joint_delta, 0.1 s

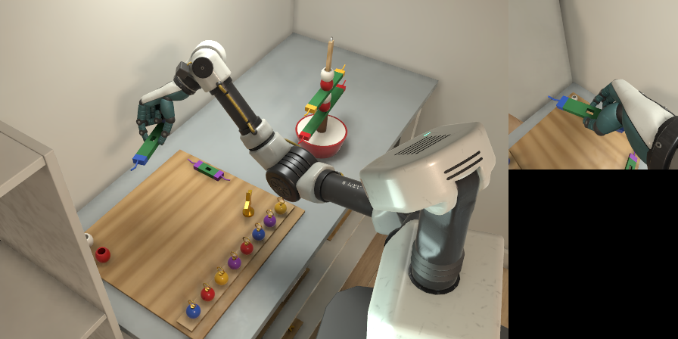R joints 70 23 75 49 -100 15, 661 -287 286, -4 52 -85, 100 8 0, 13, tips 17 26 124, 15 64 125, 7 45 62, -10 43 55, -22 42 51. Torso joints 247. Base. Camera 121 476 1074, 25 -67 -70, -94 -35 0

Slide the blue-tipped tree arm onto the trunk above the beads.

R592499436513445473487t501517495i503484494m500500501r499500500l500500500 B500500500
